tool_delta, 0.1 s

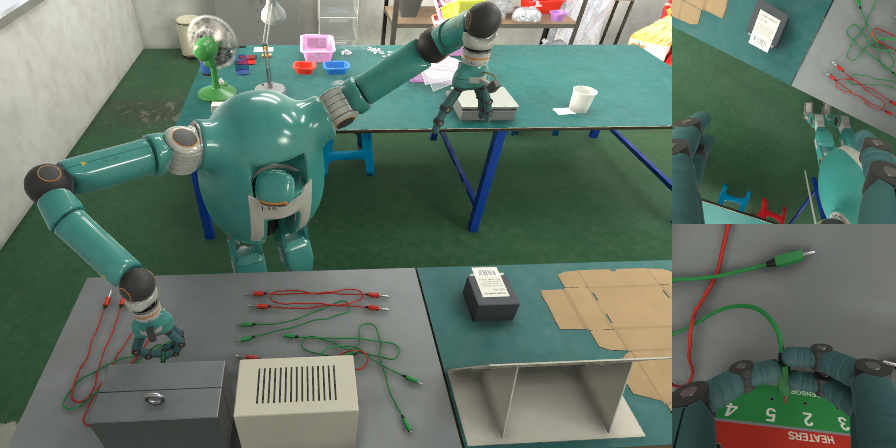R -400 976 637, 3 100 -8, 95 -1 31, 2, tips 0 -11 129, 12 7 130, -12 10 131. L 315 531 1008, 0 100 0, -89 0 -45, 126, tips 0 75 145, 12 -74 147, -12 -74 147. Base. Camera 1052, 1 65 76, 100 -2 0

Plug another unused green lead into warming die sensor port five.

R493498513502501526498t500524480i500479486m500478485 L500500500 B500500500
